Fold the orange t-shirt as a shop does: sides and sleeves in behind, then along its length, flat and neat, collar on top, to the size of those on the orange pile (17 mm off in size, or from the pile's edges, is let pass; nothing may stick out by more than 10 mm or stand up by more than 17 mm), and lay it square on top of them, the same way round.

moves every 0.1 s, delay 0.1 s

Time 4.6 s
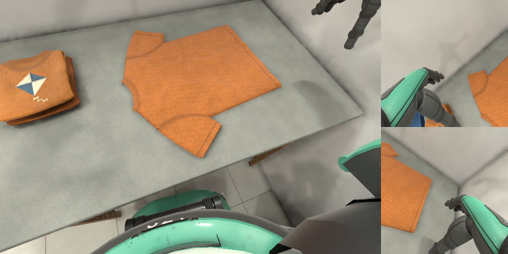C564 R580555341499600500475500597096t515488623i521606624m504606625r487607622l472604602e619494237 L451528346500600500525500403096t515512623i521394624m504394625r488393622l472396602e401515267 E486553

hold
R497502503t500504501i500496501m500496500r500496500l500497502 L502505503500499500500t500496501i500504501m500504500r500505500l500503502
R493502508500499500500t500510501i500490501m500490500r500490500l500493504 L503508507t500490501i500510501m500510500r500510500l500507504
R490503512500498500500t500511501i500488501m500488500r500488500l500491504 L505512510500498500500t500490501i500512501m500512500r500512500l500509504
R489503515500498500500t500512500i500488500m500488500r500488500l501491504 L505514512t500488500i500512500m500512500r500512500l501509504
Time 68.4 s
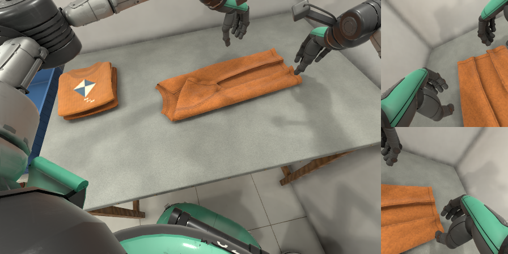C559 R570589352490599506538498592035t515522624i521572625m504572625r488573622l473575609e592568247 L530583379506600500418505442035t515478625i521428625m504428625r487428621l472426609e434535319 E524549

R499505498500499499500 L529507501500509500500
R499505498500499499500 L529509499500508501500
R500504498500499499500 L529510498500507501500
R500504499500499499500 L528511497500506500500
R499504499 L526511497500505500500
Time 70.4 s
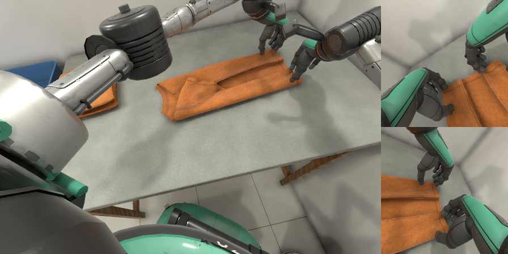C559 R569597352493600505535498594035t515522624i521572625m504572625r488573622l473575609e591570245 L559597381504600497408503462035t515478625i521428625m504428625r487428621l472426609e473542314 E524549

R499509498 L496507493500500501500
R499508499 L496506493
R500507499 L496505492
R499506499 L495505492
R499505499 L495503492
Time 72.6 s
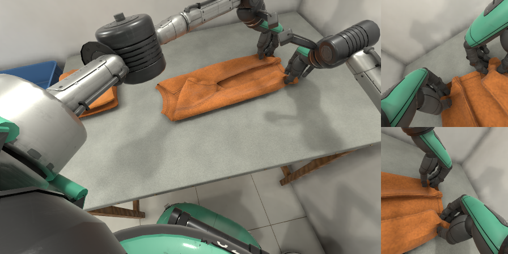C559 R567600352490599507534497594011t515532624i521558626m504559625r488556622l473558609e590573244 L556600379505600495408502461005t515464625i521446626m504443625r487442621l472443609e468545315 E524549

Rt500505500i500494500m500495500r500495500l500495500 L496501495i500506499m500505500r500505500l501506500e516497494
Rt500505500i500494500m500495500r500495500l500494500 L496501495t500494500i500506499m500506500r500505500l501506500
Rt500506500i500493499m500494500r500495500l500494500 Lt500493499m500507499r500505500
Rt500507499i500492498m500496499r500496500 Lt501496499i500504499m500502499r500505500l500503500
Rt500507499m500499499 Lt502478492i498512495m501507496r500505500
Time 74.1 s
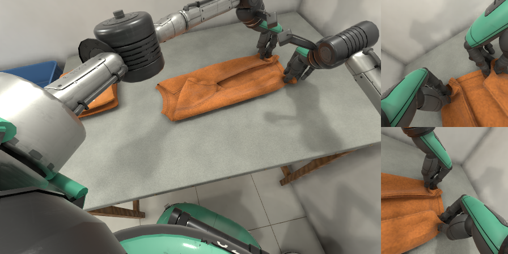C559 R566600352490599507534496594001t515537625i522553626m502554626r487547622l472549609e590573244 L556601379505600494408502462000t515461625i522448626m504447626r487453622l472451609e469544315 E524549

Ri496470484m503484492
hold
R500502498 L495500495
R498500497499501500500 L495497495
R497497497500502500500 L494494496501500499500
R495493497500502501500 L493490496
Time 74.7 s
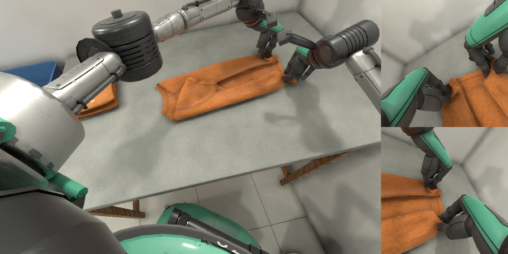C559 R566600352490599507536497593001t515537625i522553626m504554626r487547622l472549609e590573244 L555600379505600494408503462000t515461625i522448626m504447626r487453622l472451609e466543316 E524549

R494489496501502500500 L492487496501500499500
R493487496 L492486495501500499500
R493488496 L492486495500500498500
R493487496500501500500 L492486495
R493487496e499493508 L492487495500500499500
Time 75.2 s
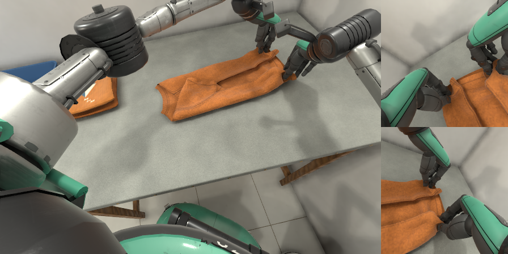C559 R563593350490599508538496592001t515537625i522553626m504554626r487547622l472549609e589572245 L552593378508600495408505462000t515461625i522448626m504447626r487453622l472451609e459542318 E524549

R492487496501500499500 L491487495501500499500
R493488496 L491488496
R493489496500500498500 L492488496501500499500
R494490496 L493490496
R495493496 L494493496500500499500
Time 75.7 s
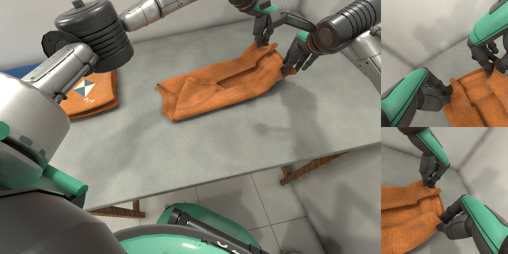C559 R559587349493599509538494592001t515538625i522553626m504554626r487547622l472549609e590570247 L549586378509600496408507462000t515461625i522448626m504447626r487453622l472451609e453540319 E524549

R496496497 L496496496
R498498498
L498499498
hold
R500501499500500499500
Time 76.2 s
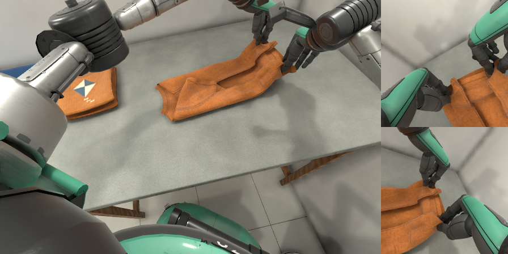C559 R558585348493599509538494592001t515538625i522553626m504554626r487547622l472549609e589569248 L548585377510599496408507462000t515461625i522448626m504447626r487453622l472451609e451539319 E524549

hold
hold
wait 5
R499500498
R497497498 L497497497501499499500e508498499
R495494497 L494493496
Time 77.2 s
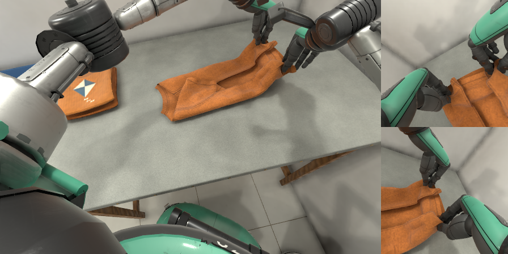C559 R558585348493599509538494592001t515538625i522553626m504554626r487547622l472549609e589569248 L548585377510599496408508462000t515461625i522448626m504447626r487453622l472451609e451539319 E524549

R493490496501500499500 L492490496500500499500
R492490496 L492490495500500499500
R491489497500500499500 L491488495
R490487496500500499500 L490487496501500499500
R489486495500500498500 L488487495501500498500
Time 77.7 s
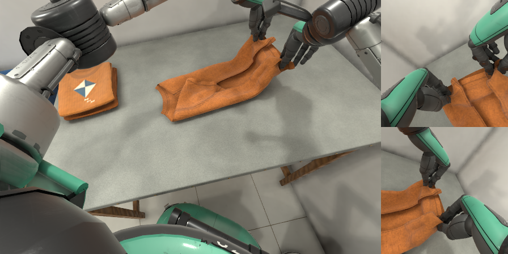C559 R554579347495599510538493592001t515538625i522553626m504554626r487547622l472549609e588568250 L544579376512599497408510461000t515461625i522448626m504447626r487453622l472451609e445537320 E524549

R488487495501500498500 L487487494
R486487495501500498500 L486487494500500498500
R485487494500500498500 L486487494500500498500
R484489494500500498500 L484488494501500498500
R483490493501500498500 L482489493501500497500
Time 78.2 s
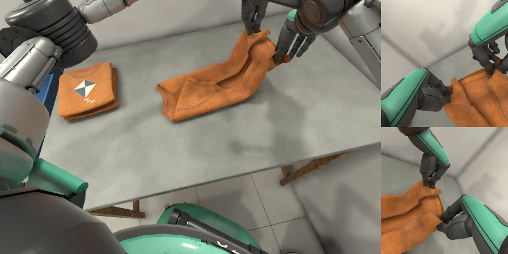C559 R547573345499599511538490592001t515538625i522553626m504554626r487547622l472549609e585566254 L537572374516599498409514461000t515461625i522448626m504447626r487453622l472451609e435536319 E524549

R481490493501499497500 L481490492501500497500
R479490492501499497500 L480491492501500497500
R478491492501500497500e494489511 L478491492501500497500e485499497
R477491492501500497500e498483512 L476491492501500497500
R476491491501500496500e497480513 L476491491501500496500
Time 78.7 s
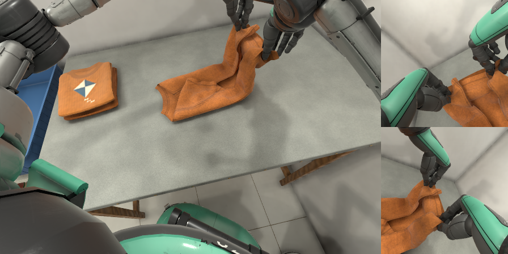C559 R537567341504599513536486592001t515538625i522553626m504554627r487547622l472549609e582561259 L526567370521598501410520462000t515460625i522448626m504447626r487453622l472451609e421535316 E524549

R475493490501500496500e495481512 L475494490501501496500
R475495491501500496500e494482512 L475495491501501496500
R475496491501500497500e493482511 L475497491501500497500
R475499491501500497500e492483511 L475500491501500497500
R476501491501500497500e491483510 L476501491501500496500
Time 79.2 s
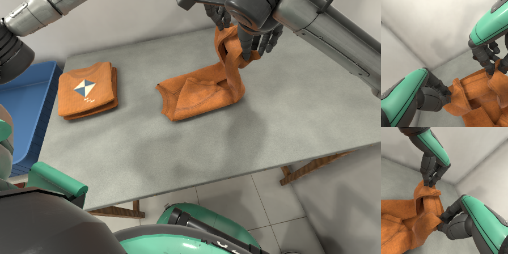C559 R524564337511598516536481592001t515538625i522553627m504555627r487547622l472549609e579551265 L513564366528596503411527463000t515460625i522448626m504447626r487453622l472451609e407536309 E524549

R475505491501500497500e490486509 L476506491500500497500
R476507492501500497500e488487508 L475507491501500497500
R476511491500500497500e486494507 L476511491501500497500
R477512491500500497500 L477512492501500497500
R478513492501500497500 L478514492501500497500
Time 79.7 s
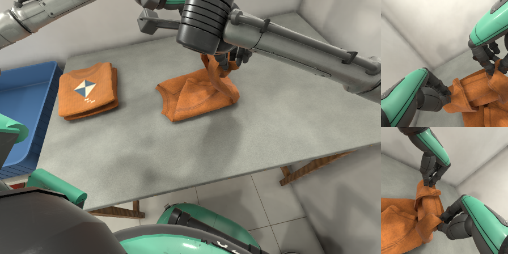C559 R512569333517597517534478591001t515538625i522553627m504555627r487547622l472549609e572546270 L501569362534594504413533463000t515460625i522448626m504447626r487453622l472451609e395536300 E524549

R480513493501500497500 L479514493501500497500
R482514493501500497500e488498505 L482513493501500497500
R484514493501500497500e491494505 L484513494501500497500
R486513494501500497500e490502503 L485514494501500497500
R487514495501500498500 L486515495
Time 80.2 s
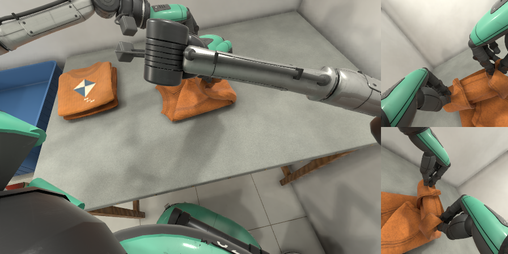C559 R503575330523596519533474591001t515538625i522553627m504555627r487547622l472549609e564545272 L492575359539592506415539464000t515460625i522448626m504447626r487453622l472451609e388535291 E524549

R488515495501499498500 L488515495501500498500
R489515495501499497500 L489515495501500497500
R490515495 L490515496
R491515496501501498500 L491515496500500498500
R492513496 L492513496
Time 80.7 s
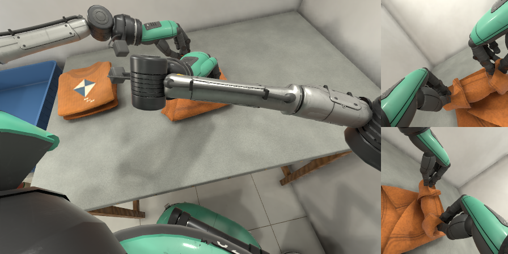C559 R497583328526594520532472590001t515538625i522553627m504555627r487547622l472549609e559549273 L487583357543590507417542464000t515460625i522448626m504447626r487453622l472451609e385535287 E524549

R494512497500500498500 L493512497501500499500
R495511497 L494511497501500499500
R496509497501500499500 L495509498501500498500
R498505498 L496505498
hold
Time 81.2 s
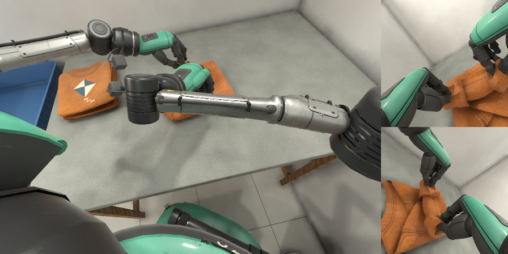C559 R495588327529593521531470590001t515538625i522553627m504555627r487547622l472549609e556551272 L484588356545589508418545464000t515460625i522448626m504447626r487453622l472451609e384535286 E524549

hold
hold
hold
hold
hold
hold
hold
L499501499
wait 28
R499501499
R498502498499499499500 L498502498500500499500
R496504497 L496504498501500498500
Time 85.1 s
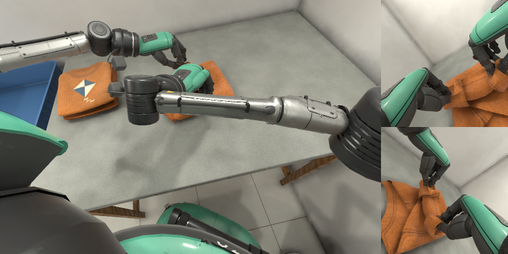C559 R495588327529593521531470590001t515538625i522553627m504555627r487547622l472549609e555551272 L484588356545589508418545464000t515460625i522448626m504447626r487453622l472451609e384535286 E524549

R494506497499498500500 L494506497501500497500
R493507497499497500500 L493508496501500496500
R493507496499497500500 L493509496502500495500
R492507496499497500500 L493509497502500495500
R493507497 L494508496501501496500
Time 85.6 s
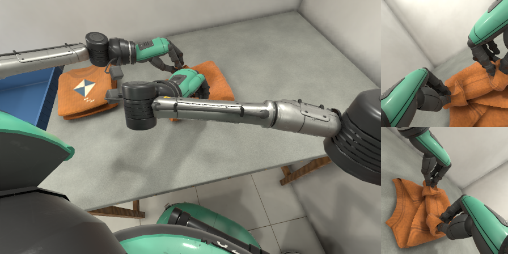C559 R491591326528594520526472592001t515538625i522553627m504555627r487547622l472549609e554552272 L482591355552585510422552466000t515460625i522448626m503447626r487453622l472451609e383535284 E524549

R495506497499498500500 L494506495e503515502
R496506497 L492505495501500498500e502518499
R496505497500498499500 L490507495501500498500e501520497
R495504498 L490507495501500497500e501522496
Re500505498 L493505495500499498500e502519498
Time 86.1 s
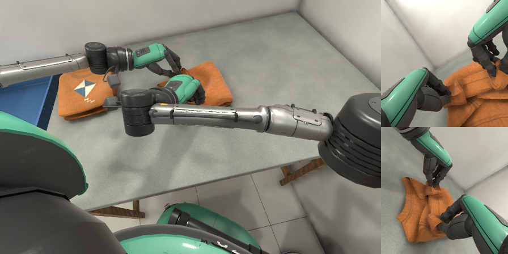C559 R489594326529594520523472593001t515538625i522553627m504555627r487547622l472549609e552553272 L480594355555583510423555468000t515460625i522448626m503447626r487453622l472451609e382539283 E524549

hold
R500501498
hold
hold
R500500499499500500500
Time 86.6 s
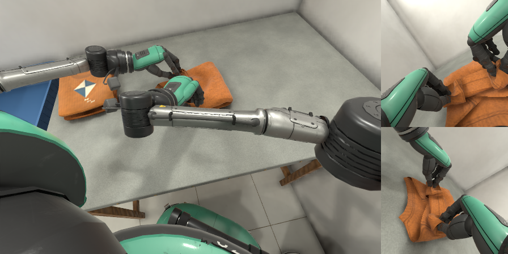C559 R489595326529594520523472593001t515538625i522553627m504555627r487547622l472549609e552554272 L480595355556582510424556467000t515460625i522448626m503447626r487453622l472451609e382540282 E524549

L495499495
hold
L495500495
R499501499
hold
hold
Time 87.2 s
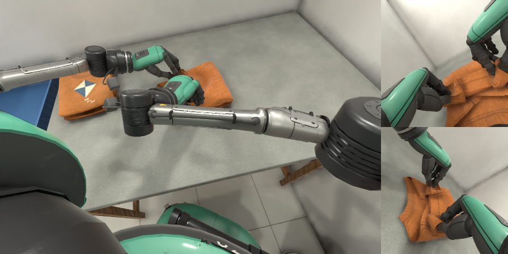C559 R489595326529594520523473593001t515538625i522553627m504555627r487547622l472549609e552554272 L480595355555583510424555467000t515460625i522448626m503447626r487453622l472451609e382539282 E524549

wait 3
R500500499500500501500 L496499495500500500500t507455472
R500500499500500502500t504535482i498480491m500491494r499506501l498506501 L496499495500500501500t505467482i498518491m501506495r499494501l498494501
R501500499500501502500t501507495i499502498m499508498r499515501l497517502 L497499495500500503500t501496496i500494500m500490499r499485501l498481502
R501500499499501502500t500481500i500521499m500520499r500524500l500528500 L497499496499499504500t500521500i500480500m500477500r499474502l499474500
R502499499499501503500t501475500i501522499m500517499r500524499 L497498496499499505500t501527500i500476499m500481500r500475500l501480499
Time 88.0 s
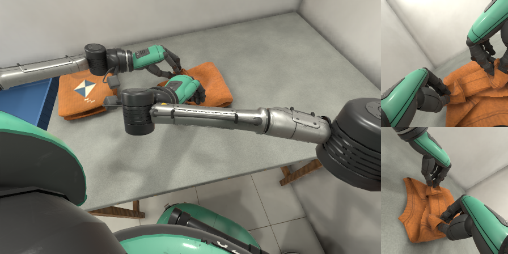C559 R489595326526595519525475593009t515537623i520559626m504563625r487561623l470565611e553555271 L480595355552585509422552466006t515461623i521441626m504437625r486438623l470434611e382538283 E524549

R502499499499501503500t501474500i501523498m501517499r501515499 L498498497499500505500t500527501i500478498m501484500r501485499l500487498
R502499499499501504500t500489500i500509500m500508500r501508499l502506499 L499498497499500505500t500512500i500490499r501493498l502492499
R501499500499501504500t500498500m500503500 L499498497498500505500t500502500i500498500m500497500
R501499500499501504500r500502500 L499498498498500506500
R502499499499501504500i500499500 L500499498498500506500
